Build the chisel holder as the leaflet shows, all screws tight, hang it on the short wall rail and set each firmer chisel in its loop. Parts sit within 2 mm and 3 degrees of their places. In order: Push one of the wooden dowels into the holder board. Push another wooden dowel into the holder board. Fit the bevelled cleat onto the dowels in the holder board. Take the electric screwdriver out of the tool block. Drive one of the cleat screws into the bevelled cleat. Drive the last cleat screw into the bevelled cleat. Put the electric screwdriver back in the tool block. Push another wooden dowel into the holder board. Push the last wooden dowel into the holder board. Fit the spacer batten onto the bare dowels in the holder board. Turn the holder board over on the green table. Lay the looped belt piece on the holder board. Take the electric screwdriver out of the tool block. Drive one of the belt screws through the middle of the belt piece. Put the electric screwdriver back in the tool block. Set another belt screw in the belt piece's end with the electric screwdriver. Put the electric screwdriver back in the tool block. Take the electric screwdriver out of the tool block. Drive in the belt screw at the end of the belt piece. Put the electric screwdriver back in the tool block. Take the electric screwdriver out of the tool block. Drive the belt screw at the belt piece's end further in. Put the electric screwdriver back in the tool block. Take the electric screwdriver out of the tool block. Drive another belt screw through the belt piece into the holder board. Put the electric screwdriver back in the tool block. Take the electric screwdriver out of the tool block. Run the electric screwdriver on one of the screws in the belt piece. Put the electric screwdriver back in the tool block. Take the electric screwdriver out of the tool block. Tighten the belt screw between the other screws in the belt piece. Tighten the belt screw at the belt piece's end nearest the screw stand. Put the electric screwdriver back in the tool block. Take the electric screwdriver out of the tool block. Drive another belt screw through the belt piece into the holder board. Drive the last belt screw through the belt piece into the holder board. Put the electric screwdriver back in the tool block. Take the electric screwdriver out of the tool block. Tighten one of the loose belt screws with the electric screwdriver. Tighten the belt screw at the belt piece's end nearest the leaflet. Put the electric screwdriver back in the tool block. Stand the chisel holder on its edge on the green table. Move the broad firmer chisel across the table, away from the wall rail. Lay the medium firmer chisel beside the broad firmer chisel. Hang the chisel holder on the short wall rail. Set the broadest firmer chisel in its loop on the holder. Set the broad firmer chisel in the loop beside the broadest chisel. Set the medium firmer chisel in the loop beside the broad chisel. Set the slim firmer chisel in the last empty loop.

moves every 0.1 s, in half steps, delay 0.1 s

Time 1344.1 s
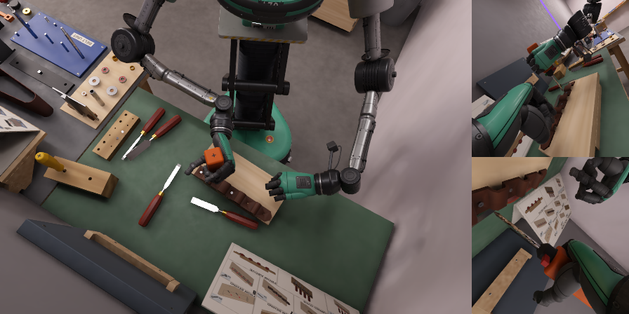C570 R490676294434499425575504434018t519496623i518530591m505527587r491527587l472556611e436666396 L538699299450587499587550501000t521456581i518452624m506456574r490460566l478461560e612666374

R500498502502500500500
hold
hold
hold
R499504498504500499500
R499512498508500500500
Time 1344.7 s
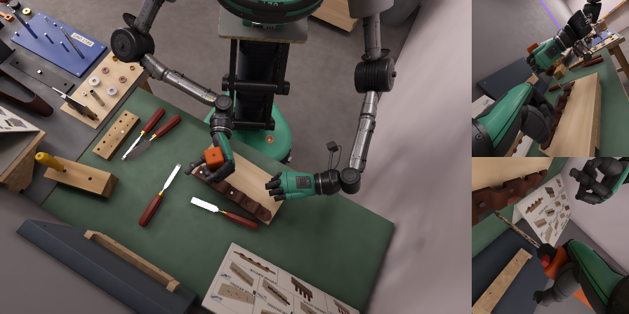C570 R490676295434500425575505434018t519496623i518530591m505527587r491527587l472556611e435666396 L538699299450587499587550501000t521456581i518452624m506456574r490460566l478461560e612666374

R499514498510500500500
R500514498510500500500l503496499
Rl504494498
Rl505492497
R500498502502500500500t495509502l505493497
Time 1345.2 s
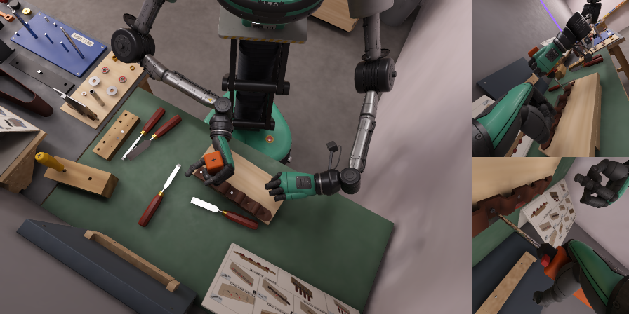C570 R490680294434504425575509435018t519496623i518530591m505527587r491527587l473553610e436666395 L538699299450587499587550501000t521456581i518452624m506456574r490460566l478461560e612666374

Rt494508501l504494498
Rl503494498
R500498500
hold
hold
R500500500
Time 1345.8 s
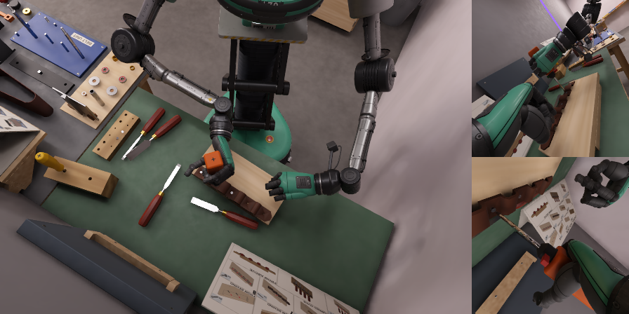C570 R490680294434504425575510435018t519495622i518530591m505527586r491527587l474547608e436666395 L538699299450587499587550501000t521456581i518452624m506456574r490460566l478461560e612666374

R500504500
R500506502
R500506502
hold
hold
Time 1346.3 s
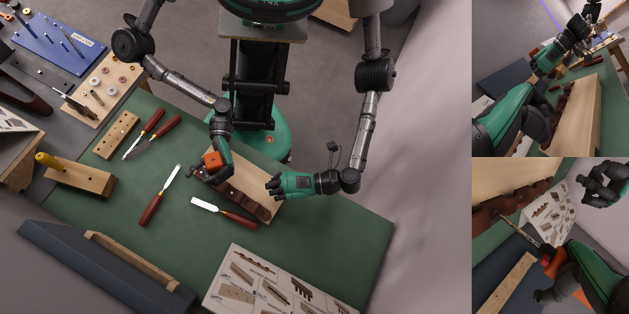C570 R490680294434504425575510435016t519498623i518530591m505527586r491527587l474547608e436666395 L538699299450587499587550501000t521456581i518452624m506456574r490460566l478461560e612666374

hold
hold
hold
hold
hold
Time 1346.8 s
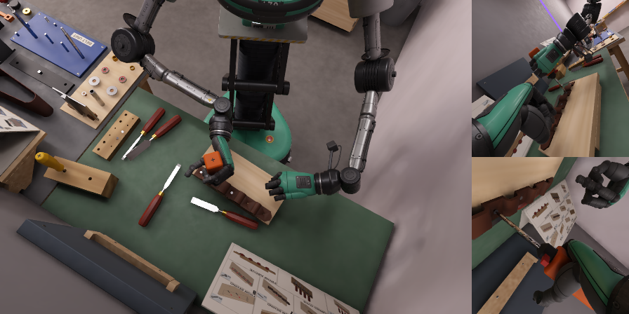C570 R490681294434505425575510435017t519496623i518530591m505527586r491527587l474547608e436666395 L538699299450587499587550501000t521456581i518452624m506456574r490460566l478461560e612666374

hold
hold
hold
hold
R500494500
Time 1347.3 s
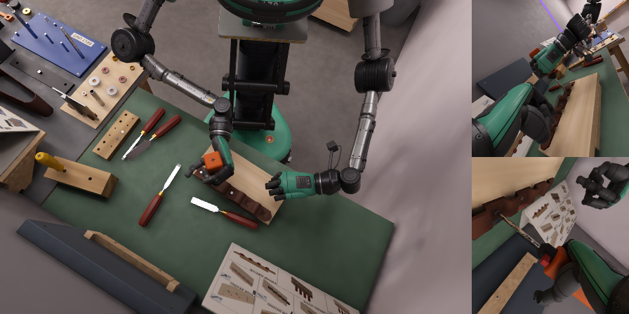C570 R490681294434505425575510435018t518495622i518530591m505527586r491527587l474547608e436666395 L538699299450587499587550501000t521456581i518452624m506456574r490460566l478461560e612666374

R500488500
R500486500
hold
hold
hold
hold
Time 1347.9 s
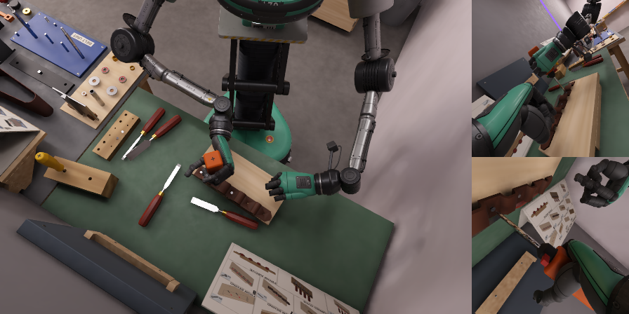C570 R490679294434504425575510435016t519498623i518530591m505527586r491526587l474547608e436666395 L538699299450587499587550501000t521456581i518452624m506456574r490460566l478461560e612666374

hold
hold
hold
hold
hold
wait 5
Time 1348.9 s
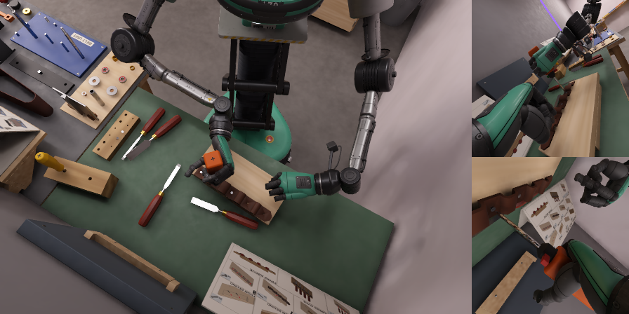C570 R490679294434504425575510435016t519498623i518530591m505527586r491526587l474547608e436666395 L538699299450587499587550501000t521456581i518452624m506456574r490460566l478461560e612666374

hold
R501500502
R501502502
R500502502
R500500502
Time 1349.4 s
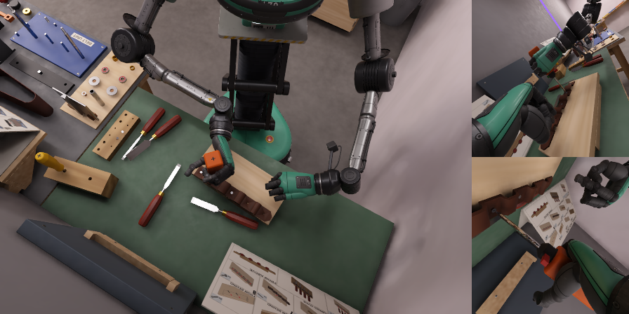C570 R490680294434504425575510435018t519496622i518530591m505527586r491526587l474547608e436666395 L538699299450587499587550501000t521456581i518452624m506456574r490460566l478461560e612666374

hold
hold
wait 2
R500498502
R500500502
R500504502
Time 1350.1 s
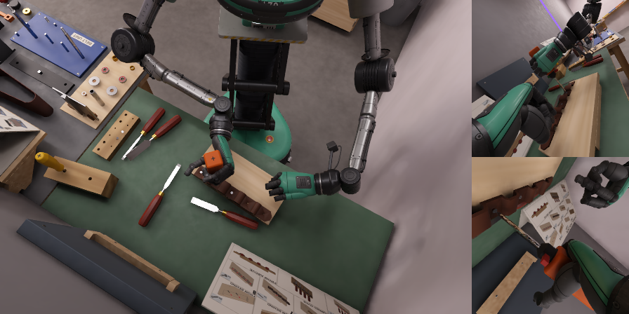C570 R490680294434504425575510435019t518494622i518530591m505527586r491526587l474547608e436666396 L538699299450587499587550501000t521456581i518452624m506456574r490460566l478461560e612666374

R500506500
R500504500
hold
R500502500
hold
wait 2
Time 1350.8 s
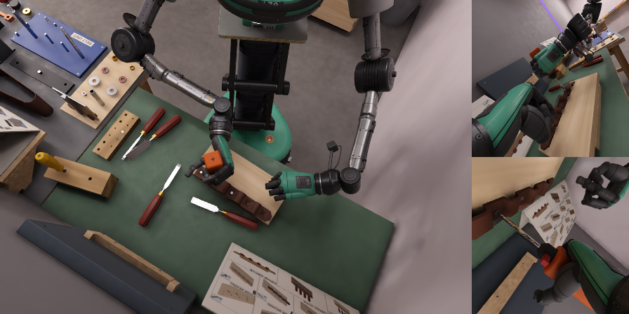C570 R490681294434504425575510435016t519498623i518530591m504527586r491526587l474547608e436666396 L538699299450587499587550501000t521456581i518452624m506456574r490460566l478461560e612666374

R500508502
R500512502
R500512502
hold
hold
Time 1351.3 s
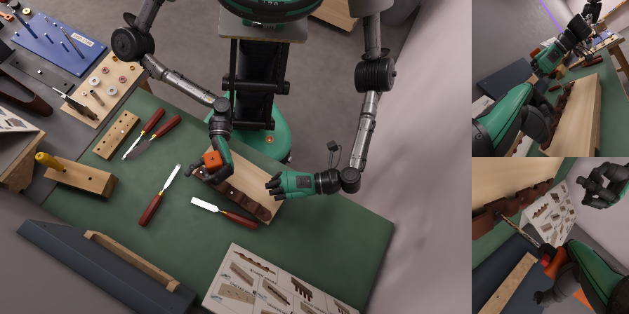C570 R490681294435505425575509435018t518496622i518530591m504527586r491526587l474547608e436666396 L538699299450587499587550501000t521456581i518452624m506456574r490460566l478461560e612666374

R502516500
R502518500
hold
hold
hold
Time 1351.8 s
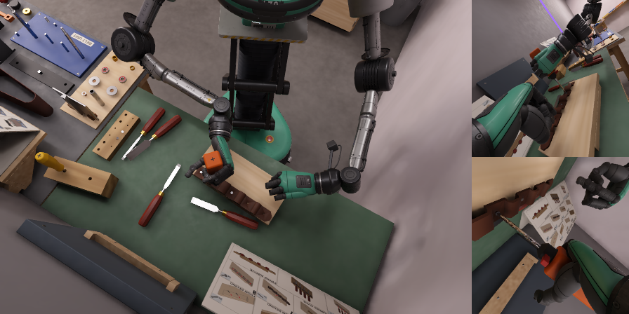C570 R490682294435505424576510435017t517497623i518530591m504527586r491526586l474547608e436666396 L538698299450587499587550501000t521456581i518452624m506456574r490460566l478461560e612666374

R501518502
R501520502
hold
hold
hold
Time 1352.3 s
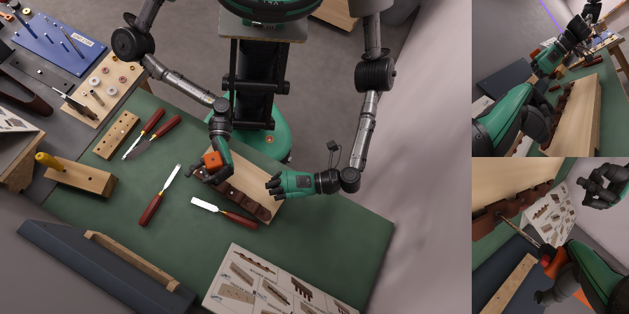C570 R490682294435505424576510436017t518497623i518530591m504527586r491526586l474547608e436667396 L538698299450587499587550501000t521456581i518452624m506456574r490460566l478461560e612666374

R500510502
R500504502
R500502502
hold
hold
